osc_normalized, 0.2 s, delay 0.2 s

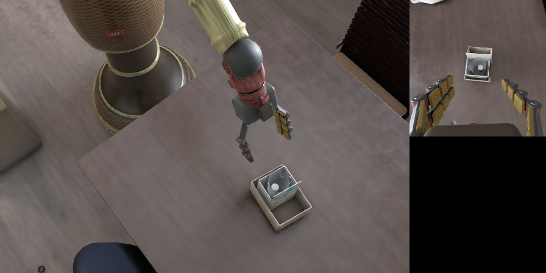R 769 407 267, 34 21 -92, 48 -88 -2, 100. Camera 1170 235 1271, -41 2 -91, 13 99 -4

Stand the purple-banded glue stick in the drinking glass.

done
